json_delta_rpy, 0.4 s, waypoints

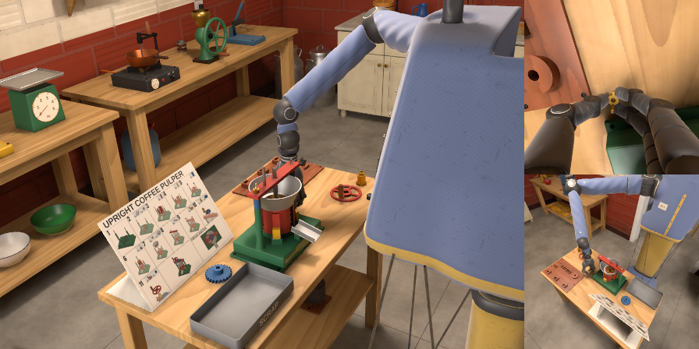R 653 -398 22, 4 -2 -100, -94 33 -4, 7, tips 0 -16 176, 15 14 178, -15 14 177. Base. Camera -177 1094 1057, 47 -75 -47, -86 -50 -6

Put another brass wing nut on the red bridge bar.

{"arm": {"position": {"x": -1.7, "y": 3.4, "z": 146.8}, "rotation": {"roll": 0.1, "pitch": 0.3, "yaw": -6.2}, "grip": 0.00, "thumb": {"thumb_x": 0.0, "thumb_y": 6.9, "thumb_z": -2.6}, "index": {"index_x": 0.0, "index_y": -6.1, "index_z": -2.0}, "middle": {"middle_x": 0.0, "middle_y": -5.8, "middle_z": -2.0}}, "base": {"forward": -0.1, "left": -0.1, "turn_left": 0.0}}
